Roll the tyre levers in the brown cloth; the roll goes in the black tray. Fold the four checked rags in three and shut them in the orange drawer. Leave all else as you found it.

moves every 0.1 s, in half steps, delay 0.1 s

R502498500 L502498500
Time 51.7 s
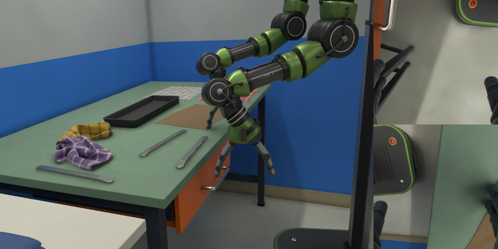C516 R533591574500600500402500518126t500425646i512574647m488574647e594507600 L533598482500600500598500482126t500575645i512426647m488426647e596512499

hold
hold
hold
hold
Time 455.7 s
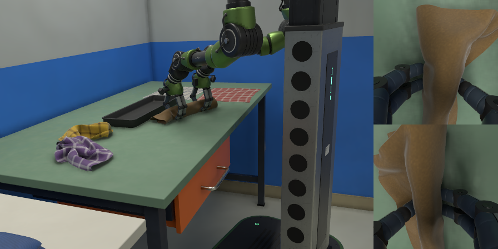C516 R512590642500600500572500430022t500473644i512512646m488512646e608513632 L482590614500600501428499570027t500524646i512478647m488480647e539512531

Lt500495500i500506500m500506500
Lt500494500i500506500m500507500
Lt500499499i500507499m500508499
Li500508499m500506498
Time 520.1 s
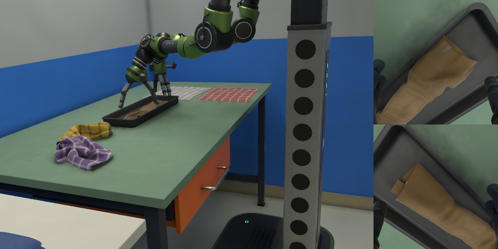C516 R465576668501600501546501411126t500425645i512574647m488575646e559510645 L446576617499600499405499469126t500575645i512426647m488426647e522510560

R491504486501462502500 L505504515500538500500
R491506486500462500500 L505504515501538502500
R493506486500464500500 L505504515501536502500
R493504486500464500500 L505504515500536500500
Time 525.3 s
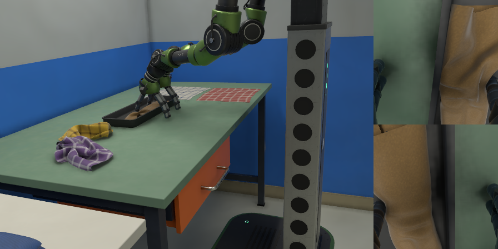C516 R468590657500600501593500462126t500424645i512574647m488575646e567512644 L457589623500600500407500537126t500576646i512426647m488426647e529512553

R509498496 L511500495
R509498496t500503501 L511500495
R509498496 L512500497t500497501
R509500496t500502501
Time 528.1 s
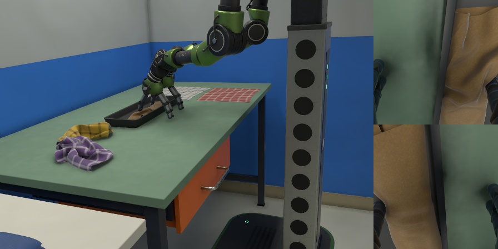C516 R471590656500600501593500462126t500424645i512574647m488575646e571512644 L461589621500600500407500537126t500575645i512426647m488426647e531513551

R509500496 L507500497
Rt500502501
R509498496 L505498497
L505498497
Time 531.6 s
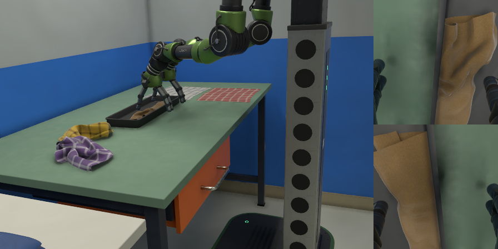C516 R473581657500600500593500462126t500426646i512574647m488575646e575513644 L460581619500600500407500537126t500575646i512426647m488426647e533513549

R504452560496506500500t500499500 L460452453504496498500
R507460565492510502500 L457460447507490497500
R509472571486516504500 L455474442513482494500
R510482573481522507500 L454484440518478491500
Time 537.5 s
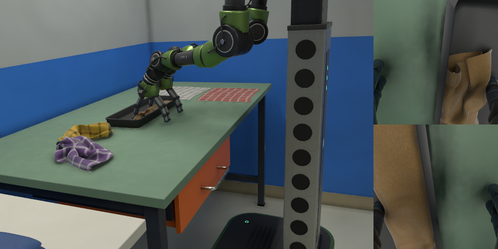C516 R470590643501600500592500462126t500424645i512574647m488575646e570512642 L458590609500600500407500537126t500575646i512426647m488426647e536513545

Rt500503501
Lt500500499
hold
Rt500503501
hold
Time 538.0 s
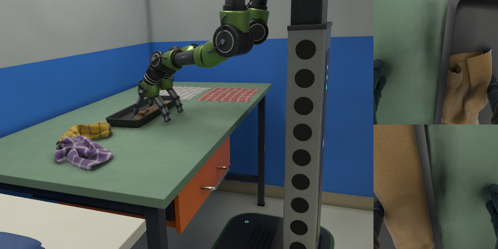C516 R470590643501600500592500462126t500424645i512574647m488575646e570512642 L458590608500600500407500537126t500575645i512426647m488426647e536513545

hold
Rt500504502 L504498500
L506498499
L508498498
L509500496t500500501
L509500496
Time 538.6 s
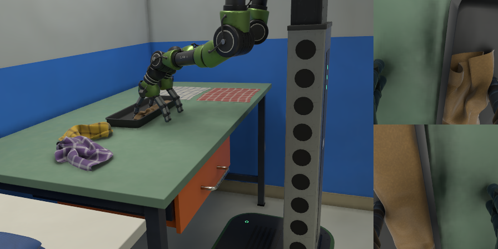C516 R470590643501600500592500462126t500425645i512574647m488575646e570512642 L458589608500600500407500537126t500576645i512426647m488426647e536513545

L509500496
Lt500498501
L509500496t500497501
Lt500496501
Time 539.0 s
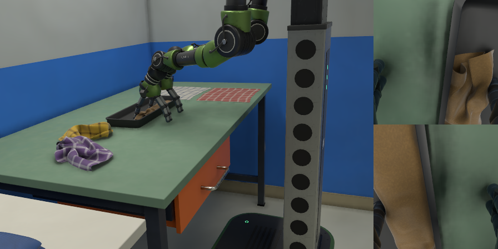C516 R470590643501600500592500462126t500425646i512574647m488575646e570512642 L459589608500600500407500537126t500577645i512426647m488426647e537513544

L509500496
L508498498t500497501
L508498498
hold
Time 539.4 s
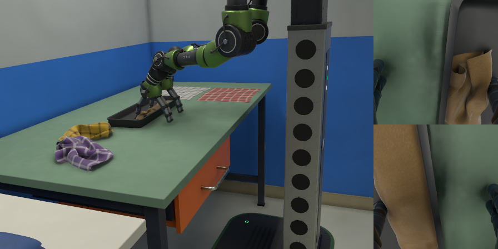C516 R471590643501600500592499462126t500427646i512574647m488575646e570512642 L460590607500600500407500537126t500576645i512426647m488426647e538513543

Rt500500501
Rt500499500 Lt500497502
hold
Rt500499499 Lt500496502
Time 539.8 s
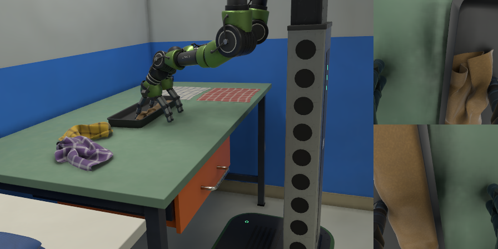C516 R471590643501600500592499462126t500426646i512574647m488575646e570512642 L460589607500600500407500537126t500576645i512426647m488426647e538513543

L502500499
hold
hold
hold
hold
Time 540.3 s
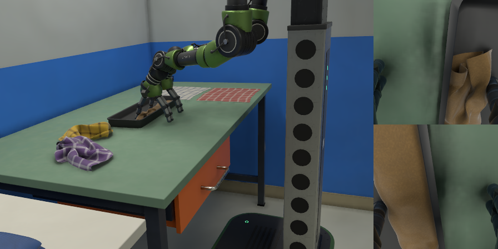C516 R470590643501600500592499462126t500425646i512574647m488575646e570512642 L460589607500600500407500537126t500575646i512426647m488426647e538513543

hold
R499498503 L500498500
R494498505 L498498501t500496501
R486498513 L493498503
R479498521 L489496505
R480498534 L489486505t500498500
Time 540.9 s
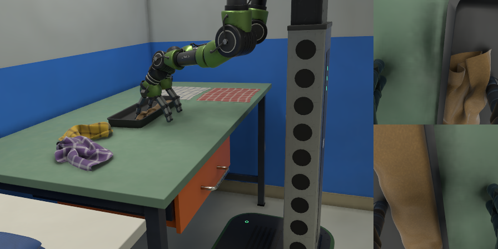C516 R469590645501600500592499462126t500425646i512574647m488575646e569512642 L460589608500600500407500537126t500573646i512426647m488426647e537513543

R485496547 L489478505t500501500
R494498558 L491468504t500503499
R501498564 L493464503
R505498566 L495462503
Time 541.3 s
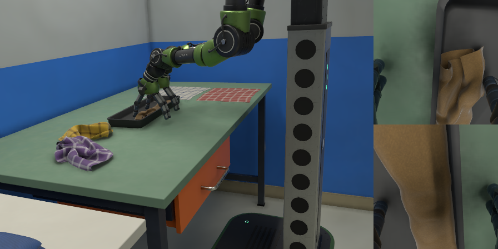C516 R466590652501600500592499462126t500425646i512574647m488575646e566512643 L458586609500600500407500537126t500574646i512426647m488426647e536513544

R507498567501500502500 L495460503
R508498565 L490460507t500501500
R510498559 L482462513500498500500
R513500547 L471466523
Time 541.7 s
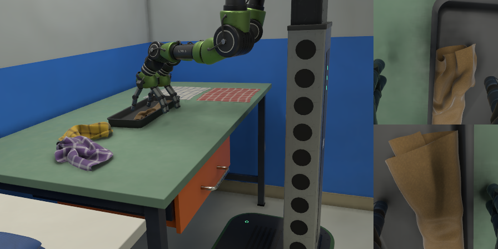C516 R467590663500600500592500462126t500425646i512574647m488575646e566512645 L456580609500600500407500537126t500575646i512426647m488426647e536513544

R514500533 L463470530500496500500
R516502524 L463474530
R512500516 L469478528
R510500513 L478484519500498500500
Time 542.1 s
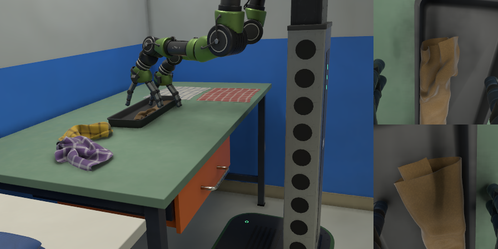C516 R469590669500600500592500462126t500425646i512574647m488575646e568512646 L450575614500600500406500535126t500575646i512426647m488426647e530513550

L486488513
L492494506
R503498501
hold
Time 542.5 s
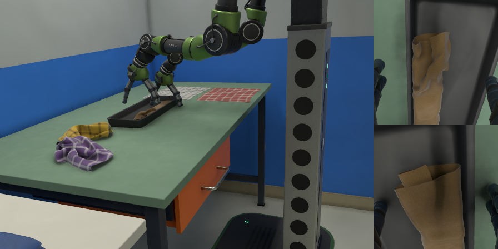C516 R470590670500600500592500462126t500425646i512574647m488575646e568512646 L448573616500600500406500535126t500575646i512426647m488426647e528512552

hold
hold
Lt500491500i500508500m500508500
R504500498 Lt500488500i500512500m500512500
R505500497 Lt500489499i500510499m500511499
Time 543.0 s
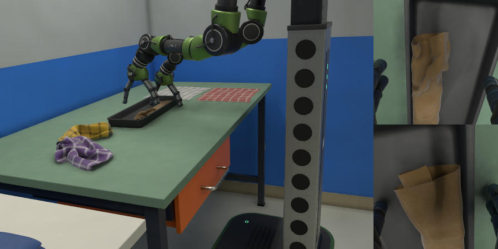C516 R470590670500600500592500462126t500425646i512574647m488575646e568512647 L448574616500600500406500535122t500570646i512431648m488431647e528512552

R507498497 Lt500490499i500509499m500510499
R507498497 Lt500489500i500510500m500511500
R507498497 Lt500488500i500511500m500512500
R507500497 Lt500488500i500511500m500513500
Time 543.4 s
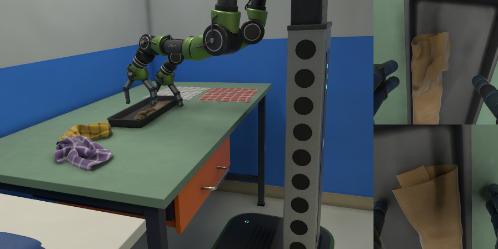C516 R471590670500600500592500462126t500425646i512574647m488575646e569512646 L448574616500600500406500535094t500556646i512444647m488446647e528512552

R507500497 Lt500488500i500511500m500512500
R509500496 Lt500489500i500511500m500510500
Lt500495500i500505500m500505500
R507498497 Lt500496500i500505500m500504500
